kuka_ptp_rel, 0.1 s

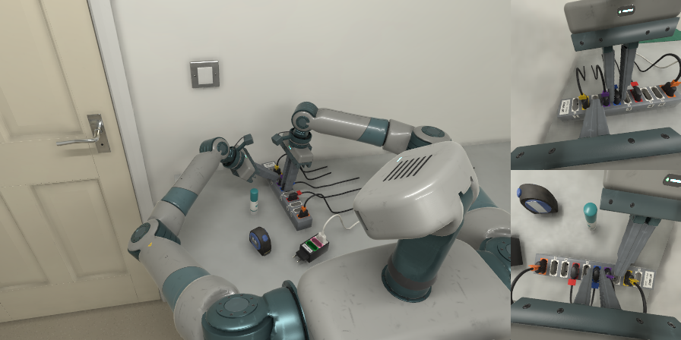R joints 84 21 -85 80 89 -85 142, 681 -53 877, -2 15 -99, 99 11 0, 16. L joints 61 22 -56 75 92 -65 -47, 731 -24 877, 9 -77 -63, -99 -12 -1, 0. Torso joints 650. Base. Camera -205 301 1741, 74 -20 -65, -25 -97 2

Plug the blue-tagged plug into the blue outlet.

R: PTP_REL {A1 0.77, A2 0.14, A3 0.38, A4 0.26, A5 0.52, A6 -0.84, A7 0.17}
R: GRIP(27.5)
L: PTP_REL {A1 -0.02, A2 0.03, A3 0.00, A4 0.09, A5 -0.03, A6 0.02, A7 0.06}
L: GRIP(0.2)
